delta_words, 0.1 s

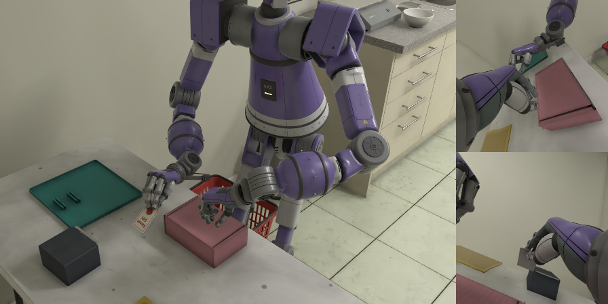R -194 915 1150, -31 47 -82, -35 -86 -36, 0, tips 15 39 124, 24 51 125, 6 50 125, -10 43 55. L -22 920 1096, -20 98 0, 83 17 -53, 9, tips 15 -35 124, 23 -59 126, 6 -59 125, -10 -40 66. Base. Camera 1054, 1 54 84, 100 -2 0

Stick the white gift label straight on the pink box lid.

R right 56 down 3 away 11 cw 1t500507498i499496498m500496498r500500500 L right 0 open 1t500500500i500500500m500500501r500500500 B500500500
